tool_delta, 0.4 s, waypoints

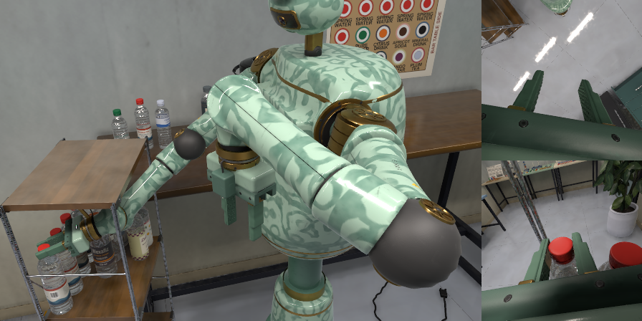R -554 705 838, -92 24 -32, -33 -2 94, 29. L -9 410 541, 1 100 0, 68 -1 -73, 50. Base. Camera 1839, -1 47 88, 100 3 0

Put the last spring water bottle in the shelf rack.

R497500499500499501515 L500500500500500500500 B500500500
